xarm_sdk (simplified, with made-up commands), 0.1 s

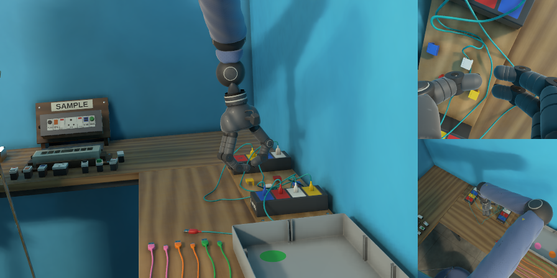R 792 -86 84, 13 -8 -99, -98 -19 -11, 15, tips 0 -19 158, 15 18 160, -15 18 160. Base. Camera 341 -1480 537, 23 94 -24, 97 -25 -6
arm.set_servo_cartesian([792.5, -85.8, 84.4, -173.6, -5.9, -79.5])
arm.set_gripper_position(81)
arm.move_thumb(0.0, -19.3, 158.4)
arm.move_index(15.2, 18.0, 160.1)
arm.move_middle(-15.2, 17.7, 159.8)
base.move(0.0, 0.0, 0.0)

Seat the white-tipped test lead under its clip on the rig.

arm.set_servo_cartesian([787.2, -75.4, 78.0, -173.8, -6.5, -75.0])
arm.set_gripper_position(82)
arm.move_thumb(0.0, -19.4, 158.5)
arm.move_index(15.2, 17.3, 160.2)
arm.move_middle(-15.2, 17.2, 159.9)
base.move(0.0, 0.2, 0.0)
